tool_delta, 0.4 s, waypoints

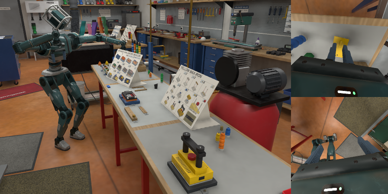R -732 390 1925, 0 100 0, -42 0 -91, 110. L -274 582 2795, -1 100 1, 99 1 17, 20. Base. Camera 622, 0 36 93, 100 1 0

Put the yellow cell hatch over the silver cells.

R500500500 L498502510500500501500 B500500500
